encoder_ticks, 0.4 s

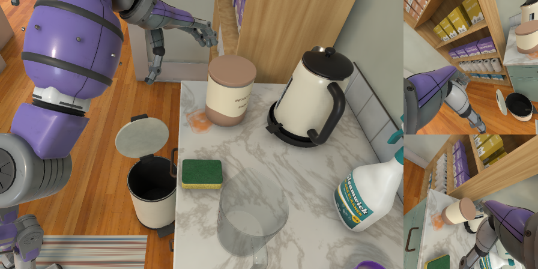R joints 123 63 -51 90 59 -96 1, 567 -434 1122, 5 -38 -92, 99 10 1, 96, tips 15 -37 106, 21 130 107, 4 131 108, -13 131 104. L joints 153 18 -79 98 -95 100 -100, 483 -29 1152, 0 0 -100, -100 0 0, 96, tips 15 12 123, 21 -106 124, 4 -106 125, -13 -107 122. Torso joints 338. Camera 253 -762 1448, 50 41 -76, 69 -72 6
3451,2763,1466,3069,2724,952,2057,96,15,-37,106,21,130,107,4,131,108,-13,131,104,3789,2250,1147,3165,967,3181,905,96,15,12,123,21,-106,124,4,-106,125,-13,-107,122,338

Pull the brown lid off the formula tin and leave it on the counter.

3455,2623,1381,2883,2582,1081,1966,96,15,-36,106,21,130,107,4,130,108,-13,131,104,3791,2249,1148,3162,968,3182,903,96,15,12,123,21,-106,124,4,-106,125,-13,-107,122,337
